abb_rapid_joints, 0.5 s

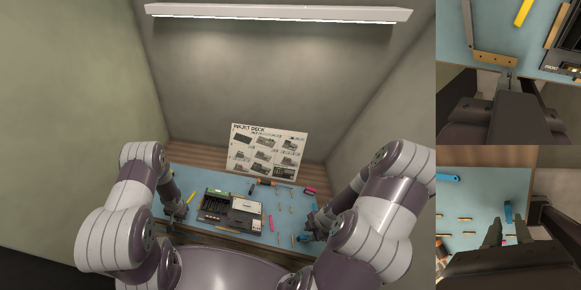R joints 29 44 -3 138 0 1 -128, 305 -324 98, 0 0 -100, -99 -16 0, 30. L joints 14 5 72 99 -7 3 -9, 282 247 49, 0 1 -100, -3 -100 -1, 8. Torso joints 819. Base. Camera 23 15 838, 70 13 -70, 18 -98 0
T_ROB_R: MoveAbsJ [29.0,44.0,-2.6,137.9,0.0,0.7,-128.3], vmax, fine, tool0;
T_ROB_R: g_MoveTo 29.7;
T_ROB_L: MoveAbsJ [14.3,5.5,71.9,99.2,-6.5,3.5,-9.4], vmax, fine, tool0;
T_ROB_L: g_MoveTo 7.7;
Set_torso [819.1];
Set_base [0.0,0.0,0.0];

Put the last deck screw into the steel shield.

T_ROB_R: MoveAbsJ [29.0,43.6,-1.8,137.5,0.0,0.7,-128.3], vmax, fine, tool0;
T_ROB_L: MoveAbsJ [-4.4,3.6,64.6,101.3,-1.9,10.7,4.6], vmax, fine, tool0;
T_ROB_L: g_MoveTo 6.1;
Set_base [0.1,0.0,0.0];
